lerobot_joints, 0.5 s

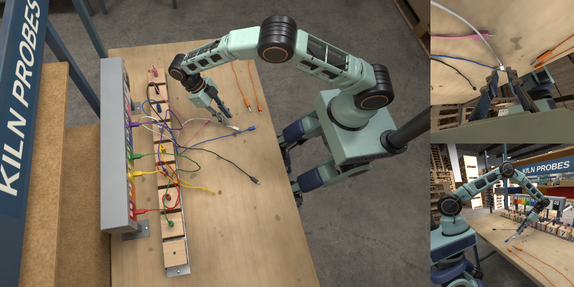R joints 14 60 -12 75 16 87 2, 441 -117 63, -55 34 -76, -53 -85 0, 24. Torso joints 384. Base. Camera 615 405 1008, -11 -40 -91, -98 17 4
{"j1.pos": 13.7, "j2.pos": 59.6, "j3.pos": -11.7, "j4.pos": 74.7, "j5.pos": 15.6, "j6.pos": 87.2, "j7.pos": 2.2, "grip.pos": 17, "t1.pos": 383.5, "forward.pos": 0.0, "left.pos": 0.0, "turn_left.pos": 0.0}

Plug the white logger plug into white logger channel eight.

{"j1.pos": 13.1, "j2.pos": 58.7, "j3.pos": -11.2, "j4.pos": 83.2, "j5.pos": 17.1, "j6.pos": 79.7, "j7.pos": 2.2, "grip.pos": 14, "t1.pos": 383.5, "forward.pos": 0.0, "left.pos": 0.0, "turn_left.pos": 0.0}
